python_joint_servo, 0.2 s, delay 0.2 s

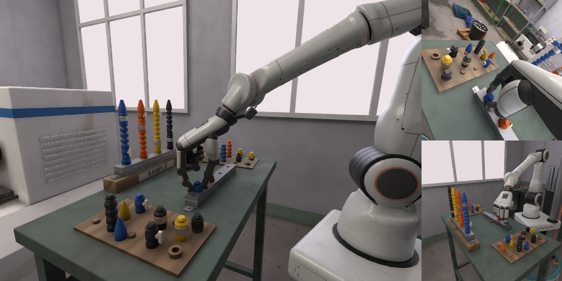R joints -28 -14 132 20 36 -54, 415 278 874, 0 0 -100, 61 79 0, 7, tips 13 46 177, 28 86 178, 10 62 99, -14 58 89, -31 58 79. Torso joints 352. Base. Camera -11 609 1108, 73 -65 -20, -66 -75 1
arm.servo_j([-0.497, -0.247, 2.309, 0.350, 0.622, -0.947])
arm.gripper.move(0.007)
arm.move_thumb(0.013, 0.046, 0.177)
arm.move_index(0.028, 0.086, 0.178)
arm.move_middle(0.010, 0.062, 0.099)
arm.move_ring(-0.014, 0.058, 0.089)
arm.move_little(-0.031, 0.058, 0.079)
torso.move(0.352)
base.move(0.000, 0.000, 0.000)

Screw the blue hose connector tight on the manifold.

arm.servo_j([-0.498, -0.248, 2.309, 0.345, 0.622, -0.942])
arm.gripper.move(0.010)
arm.move_thumb(0.020, 0.042, 0.177)
arm.move_index(0.022, 0.089, 0.178)
arm.move_middle(0.010, 0.062, 0.098)
